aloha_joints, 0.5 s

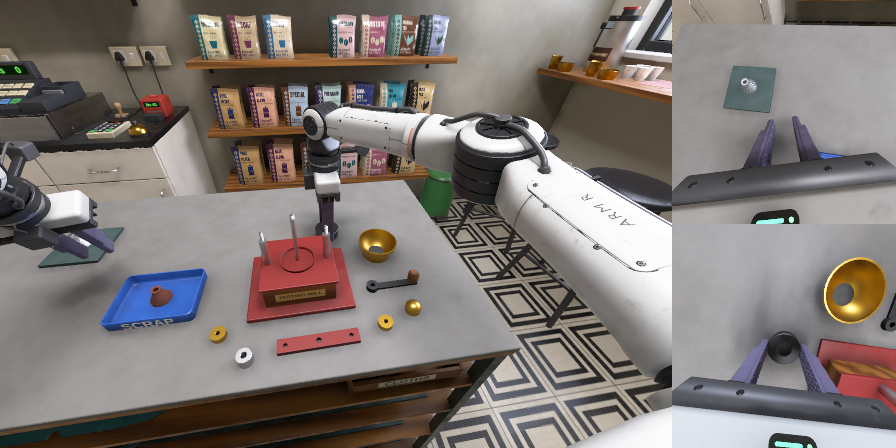R joints 95 15 -104 44 103 -85 -51, 628 -181 22, 0 0 -100, -98 19 0, 58. L joints 112 38 -123 77 -89 54 43, 671 293 70, 47 4 -88, 4 -100 -2, 32. Torso joints 314. Base. Camera 151 -30 435, 73 -27 -63, -35 -94 0
[1.957, 0.665, -2.155, 1.351, -1.547, 0.943, 0.743, 0.25, 1.664, 0.260, -1.818, 0.763, 1.795, -1.485, -0.897, 0.45, 0.314, 0.000, 0.000, 0.000]

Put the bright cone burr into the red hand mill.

[1.784, 0.565, -2.095, 0.874, -1.501, 0.811, 0.561, 0.25, 1.667, 0.261, -1.818, 0.765, 1.796, -1.488, -0.896, 0.37, 0.313, 0.000, 0.000, 0.000]
